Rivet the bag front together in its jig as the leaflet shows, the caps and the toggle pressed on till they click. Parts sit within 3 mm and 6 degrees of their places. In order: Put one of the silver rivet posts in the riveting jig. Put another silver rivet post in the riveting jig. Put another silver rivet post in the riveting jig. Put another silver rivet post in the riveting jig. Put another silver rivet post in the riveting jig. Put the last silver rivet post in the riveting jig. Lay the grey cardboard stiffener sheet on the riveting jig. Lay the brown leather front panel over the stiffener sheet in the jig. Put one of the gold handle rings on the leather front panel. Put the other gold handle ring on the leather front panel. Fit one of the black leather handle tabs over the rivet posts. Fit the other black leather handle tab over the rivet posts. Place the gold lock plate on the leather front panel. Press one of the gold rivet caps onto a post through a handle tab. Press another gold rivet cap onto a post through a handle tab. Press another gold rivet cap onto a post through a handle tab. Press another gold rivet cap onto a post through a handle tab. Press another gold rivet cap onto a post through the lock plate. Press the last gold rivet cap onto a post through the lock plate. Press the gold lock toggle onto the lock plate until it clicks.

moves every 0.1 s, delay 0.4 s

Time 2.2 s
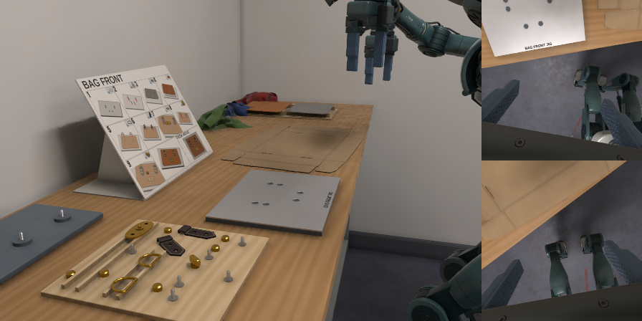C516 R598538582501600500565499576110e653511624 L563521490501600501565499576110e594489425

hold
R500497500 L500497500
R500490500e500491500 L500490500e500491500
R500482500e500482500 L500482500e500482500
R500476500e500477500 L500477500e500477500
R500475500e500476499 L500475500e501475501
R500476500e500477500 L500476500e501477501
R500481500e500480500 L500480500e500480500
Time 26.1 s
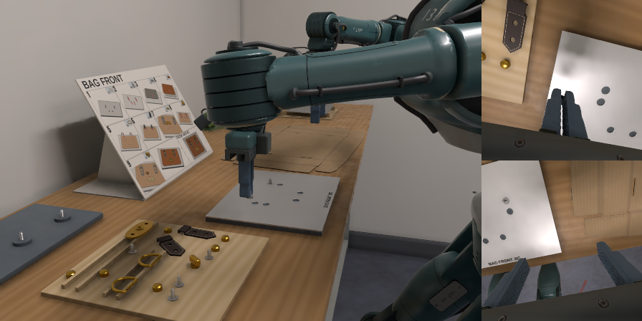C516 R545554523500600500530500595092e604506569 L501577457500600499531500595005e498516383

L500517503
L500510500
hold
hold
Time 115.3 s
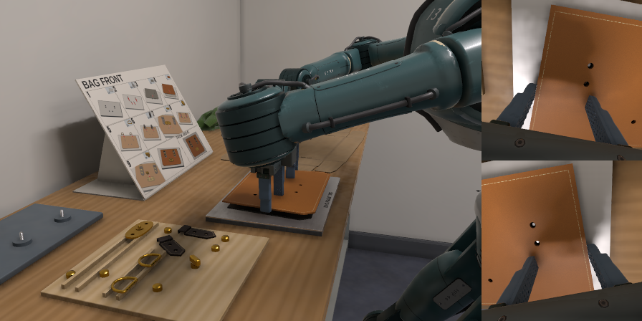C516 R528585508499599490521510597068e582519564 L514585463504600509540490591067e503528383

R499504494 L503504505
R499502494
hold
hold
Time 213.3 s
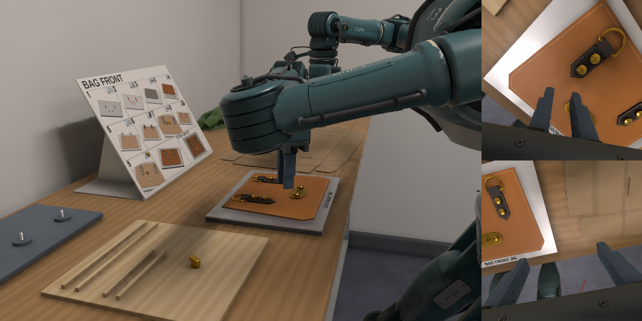C516 R547553525500600500531500595092e606505571 L520577467500600500475500597022e503528395

L478500470500518500500e501490468
L478500470500518500500
L478500469499519499500
L478500470499519499500
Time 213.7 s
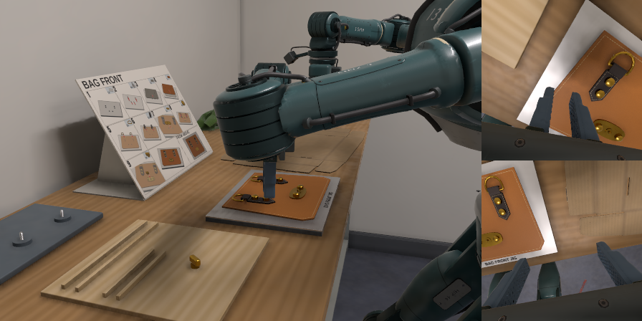C516 R547553525500600500531500595092e606505571 L511577454500600500503500600022e502525381

L478500470500518500500
L478500469500519500500
L479500470500519500500
L478500470500519500500
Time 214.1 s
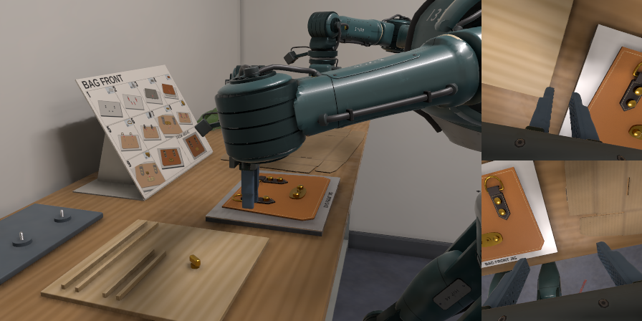C516 R547553525500600500531500595092e606506571 L501577441500600500530500595022e503522367

L479500470499518500500
L479500470499518500500
L479501470500519500500e509492481
L480504472500518500500
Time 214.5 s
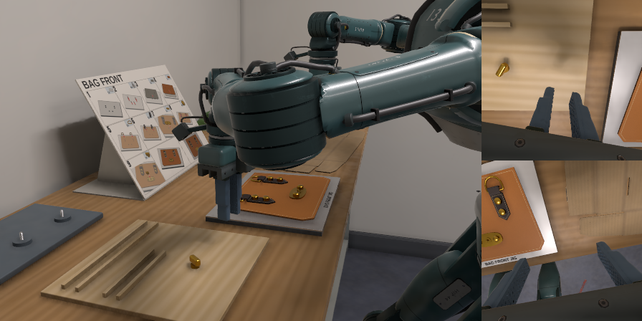C516 R547553525500600500531500595092e606505571 L492577428500600501555499584022e506520355

L482507476500516500500
L489512485500510500500
L495514493499504500500
L499510497499501500500
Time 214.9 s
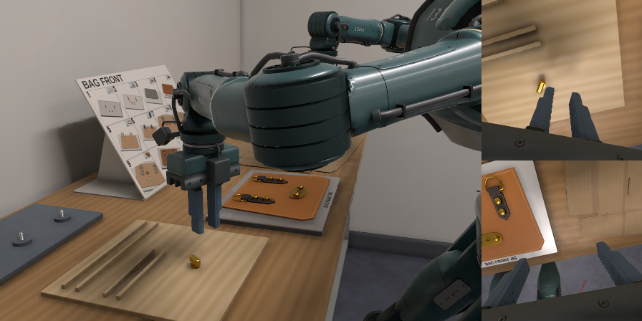C516 R547553525500600500531500595092e606505571 L483578416500600500575500566022e510518346

L500503500
hold
hold
hold
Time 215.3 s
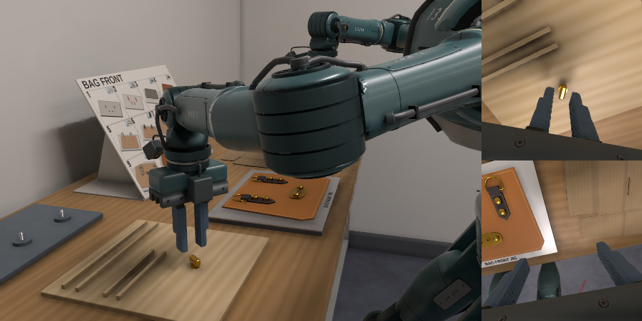C516 R547553525500600500531500595092e606505571 L479582410501600500583500556022e512518343

L502505500
L504509499
L503511498
L501509499
L500507500
L501506500
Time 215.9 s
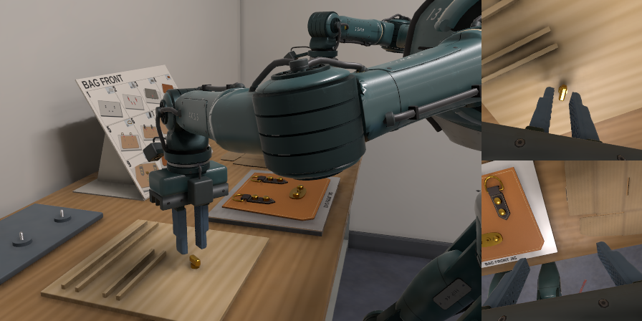C516 R547553525500600500531500595092e606505571 L479583410500600500583500556022e512519343

hold
L500501500
hold
L500500500500500500478
